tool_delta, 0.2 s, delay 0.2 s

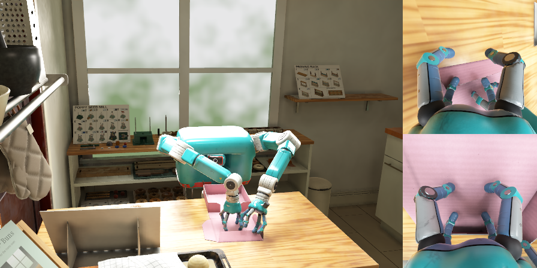R 156 876 1590, 1 100 -1, 79 -1 -61, 73, tips 0 -43 123, 42 0 123, 0 44 123, -45 0 123. L 226 830 1485, -40 78 -48, -51 -63 -59, 71, tips 0 43 123, 43 0 123, 0 -41 123, -43 0 123. Base. Camera 891, 0 27 96, 100 -2 0

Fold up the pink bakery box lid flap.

R502499512501500499501t500499500i506500502m500500500r503500501 L502500501500500500508t500499500i499500500m500493500r501500500
